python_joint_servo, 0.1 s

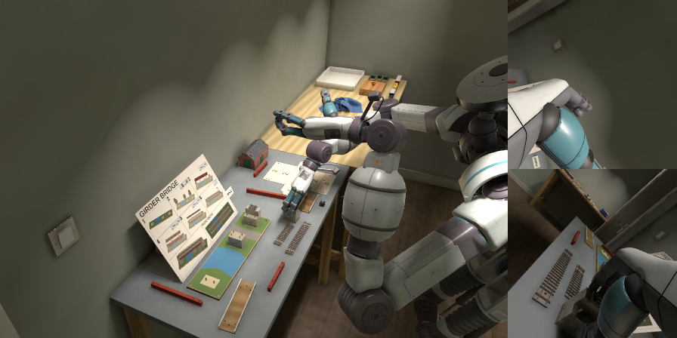R joints 86 54 -78 112 76 -34 -24, 687 -75 917, 30 16 -94, 26 94 24, 58, tips 21 19 153, 29 98 154, 6 97 154. L joints 77 33 -2 135 46 -90 132, 636 188 1489, 57 -82 11, -80 -51 31, 119, tips 21 14 152, 30 -130 154, 6 -130 154. Torso joints 476. Camera 504 1187 1939, 22 -81 -55, -97 -25 -2
right.servo_j([1.499, 0.936, -1.359, 1.948, 1.333, -0.588, -0.417])
right.gripper.move(0.058)
right.move_thumb(0.021, 0.019, 0.153)
right.move_index(0.029, 0.098, 0.154)
right.move_middle(0.006, 0.097, 0.154)
left.servo_j([1.348, 0.584, -0.036, 2.365, 0.804, -1.574, 2.312])
left.gripper.move(0.119)
left.move_thumb(0.021, 0.014, 0.152)
left.move_index(0.030, -0.130, 0.154)
left.move_middle(0.006, -0.130, 0.154)
torso.move(0.476)

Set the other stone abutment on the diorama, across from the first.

right.servo_j([1.493, 0.931, -1.390, 1.932, 1.317, -0.552, -0.423])
right.gripper.move(0.059)
left.servo_j([1.356, 0.584, -0.036, 2.364, 0.806, -1.577, 2.314])
left.move_thumb(0.021, 0.013, 0.152)
torso.move(0.474)
